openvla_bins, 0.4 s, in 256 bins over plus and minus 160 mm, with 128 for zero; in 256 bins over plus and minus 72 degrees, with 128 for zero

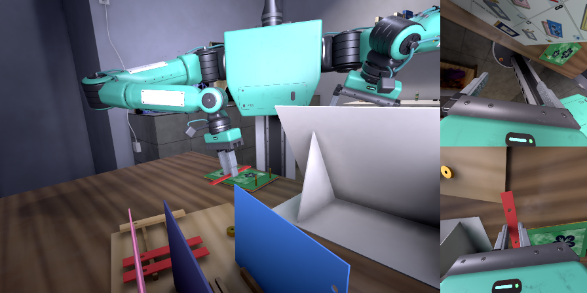R 30 73 696, 23 96 15, -62 3 78, 21. L 343 -62 628, -6 77 64, -86 -36 35, 110. Base. Camera 312, -7 -97 -23

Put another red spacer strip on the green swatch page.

197 116 152 131 120 137 1 128 128 128 128 128 128 255 128 128 128
